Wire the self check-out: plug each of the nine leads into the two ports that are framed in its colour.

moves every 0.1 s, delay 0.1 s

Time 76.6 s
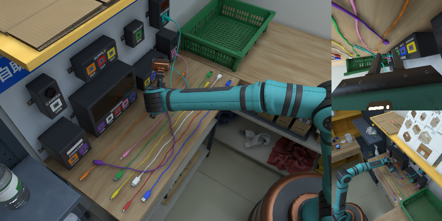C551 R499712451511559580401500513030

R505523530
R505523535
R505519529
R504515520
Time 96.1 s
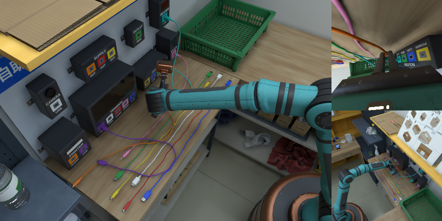C551 R503717456516559579402500520011

R481420472495481503500
R483415479494475504500
R483412483495472505500
R482412484497471505500
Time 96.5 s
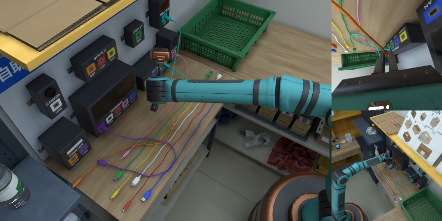C551 R497694447500563578400498501011

R480411484498470505500
R476413481500469505500
R470416475502468504500
R461426465503467503500
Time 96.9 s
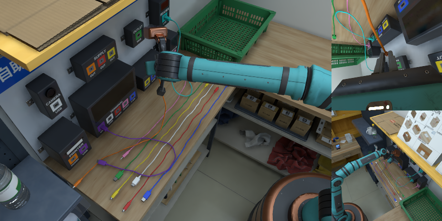C551 R490668442474565572405494471011

R452435456505465502500
R443448448505464501500
R436459444506464500500
R431470444506467499500
